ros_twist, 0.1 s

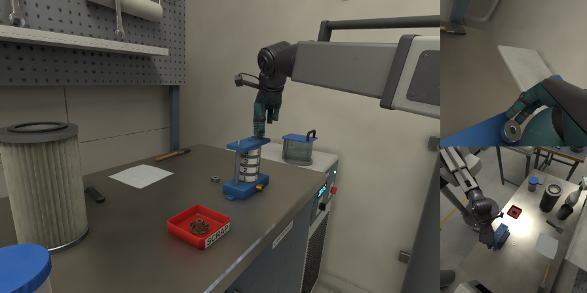R 738 -298 163, -2 1 -100, 62 -78 -2, 35, tips 15 23 122, 24 73 123, 6 73 123, -8 30 73, -17 31 64. Base. Camera 330 340 319, 64 -72 -26, -74 -67 4

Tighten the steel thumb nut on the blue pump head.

twist: {linear: {x: -0.006, y: 0.008, z: -0.005}, angular: {x: -0.01, y: 0.01, z: 2.07}}
gripper: {position: 0.036}
thumb: {thumb_x: 0.000, thumb_y: 0.000, thumb_z: 0.000}
index: {index_x: 0.000, index_y: 0.000, index_z: 0.000}
middle: {middle_x: 0.000, middle_y: 0.000, middle_z: 0.000}
ring: {ring_x: 0.000, ring_y: 0.000, ring_z: 0.000}
little: {little_x: 0.000, little_y: 0.000, little_z: 0.000}
cmd_vel: {linear: {x: 0.000, y: 0.000}, angular: {z: 0.00}}
